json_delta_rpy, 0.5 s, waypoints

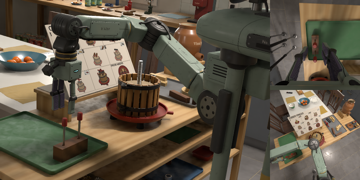R 541 358 185, 0 0 -100, 98 21 0, 44. Base. Camera -509 1033 657, 70 -64 -31, -65 -75 8

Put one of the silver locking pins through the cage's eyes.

{"arm": {"position": {"x": 0.4, "y": -0.2, "z": -37.2}, "rotation": {"roll": 0.2, "pitch": -0.1, "yaw": 0.0}, "grip": 0.27}, "base": {"forward": 0.0, "left": 0.1, "turn_left": 0.0}}
